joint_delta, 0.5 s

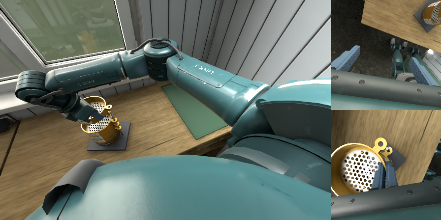R joints 87 -5 -94 73 -104 103 144, 470 34 1014, 15 -34 -93, -92 -39 -1, 4. L joints 143 68 -108 105 -62 114 -140, 355 349 1277, 0 0 -100, 0 -100 0, 110. Torso joints 474. Base. Head -31 51. Camera 95 -39 1397, 55 -32 -77, -51 -86 0

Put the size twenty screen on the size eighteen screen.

R495498499521500504524496 B500500500
